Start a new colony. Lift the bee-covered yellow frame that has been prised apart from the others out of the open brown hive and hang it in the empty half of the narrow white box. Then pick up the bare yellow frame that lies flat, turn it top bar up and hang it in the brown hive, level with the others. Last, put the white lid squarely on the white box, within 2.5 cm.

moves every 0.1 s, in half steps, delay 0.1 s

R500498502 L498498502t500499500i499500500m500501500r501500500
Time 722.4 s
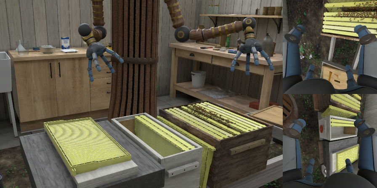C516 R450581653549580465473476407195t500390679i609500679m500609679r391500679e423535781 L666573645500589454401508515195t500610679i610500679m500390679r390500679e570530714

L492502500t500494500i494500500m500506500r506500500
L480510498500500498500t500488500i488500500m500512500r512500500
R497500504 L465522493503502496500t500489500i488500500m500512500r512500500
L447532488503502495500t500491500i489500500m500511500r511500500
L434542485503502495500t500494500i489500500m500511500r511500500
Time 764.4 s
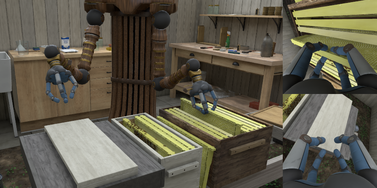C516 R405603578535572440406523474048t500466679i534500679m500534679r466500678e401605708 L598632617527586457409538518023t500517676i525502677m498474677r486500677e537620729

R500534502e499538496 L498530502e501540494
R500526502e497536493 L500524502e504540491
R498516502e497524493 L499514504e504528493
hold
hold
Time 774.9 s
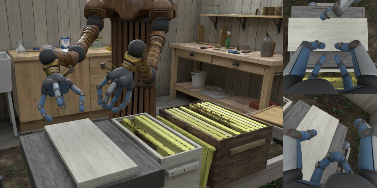C516 R423598510536571440407522471109t500431679i610500679m500559679r526500614e406557657 L465597535455586476412463531051t500535679i535500679m500465679r465500679e512585643

hold
hold
hold
L500496502
Le478492500
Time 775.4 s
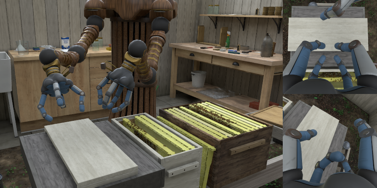C516 R423597511536571440407522471109t500431679i610500679m500559679r526500614e406558657 L465597535455586476412463531051t500535679i535500679m500465679r465500679e513585643

Le458490506
Le452488507
Le452486507
Le452484505
Le454482505
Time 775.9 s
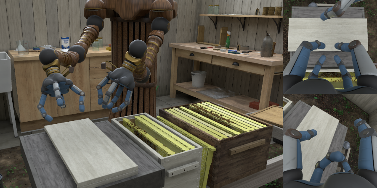C516 R423597511536571440407522471109t500431679i610500679m500559679r526500614e406558657 L465596535454586476413462531051t500535679i535500679m500465679r465500679e503584645

Le454478505
Le454476505
Le454474505
Le456472504
Le458468504
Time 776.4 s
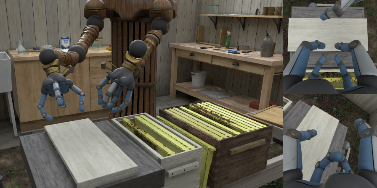C516 R423597511536571440407522471109t500431679i610500679m500559679r526500614e406558657 L465596535454586476413462531051t500535679i535500679m500465679r465500679e490579647

Le459466502
Le459464502
Le459462502
Le461458500
Le465456501
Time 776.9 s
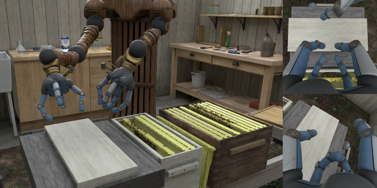C516 R423598511536571440407522471109t500431679i610500679m500559679r526500614e406558657 L465597535454586476413462531051t500535679i535500679m500465679r465500679e478571649

Le467454500
Le467452500
Le470450498
Le472446497
Le476446495
